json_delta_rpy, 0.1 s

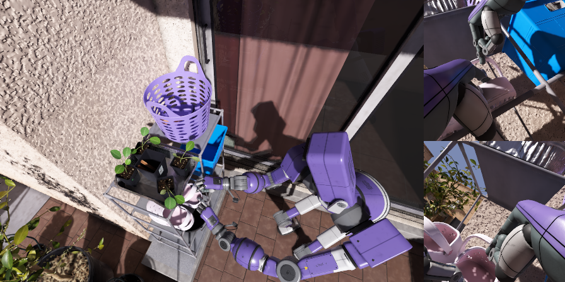R 599 -329 823, 77 -30 -57, 53 -21 82, 0, tips 21 43 81, 18 42 122, 6 43 75, -10 40 66. L 602 -291 717, 27 -84 -46, -15 44 -89, 71, tips 16 25 118, 21 -88 125, 6 -35 76, -9 -33 67. Camera 654 128 1826, -20 -56 -80, -92 40 -5

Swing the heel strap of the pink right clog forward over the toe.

{"right": {"position": {"x": 8.3, "y": -6.2, "z": 4.6}, "rotation": {"roll": 1.2, "pitch": 3.3, "yaw": -1.7}, "index": {"index_x": -0.1, "index_y": 0.9, "index_z": 1.0}}, "left": {"position": {"x": 0.2, "y": 1.6, "z": 0.8}, "rotation": {"roll": 1.3, "pitch": 0.4, "yaw": 0.0}, "grip": 0.58, "middle": {"middle_x": -0.3, "middle_y": 0.1, "middle_z": 1.2}}}
